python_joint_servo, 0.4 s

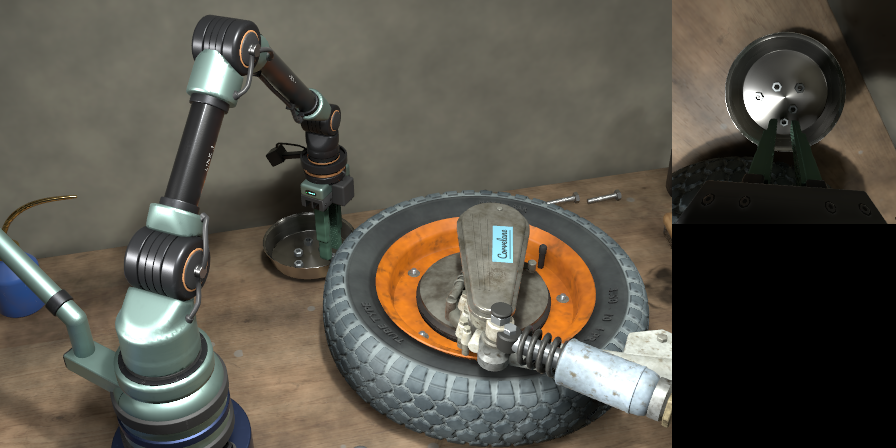R joints -10 38 101 41 96, 429 75 39, 1 0 -100, 100 7 1, 19. Camera -546 -686 971, 64 49 -58, 58 -82 -6
arm.servo_j([-0.174, 0.663, 1.763, 0.710, 1.672])
arm.gripper.move(0.019)

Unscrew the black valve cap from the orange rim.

arm.servo_j([-0.147, 0.455, 1.727, 0.951, 1.864])
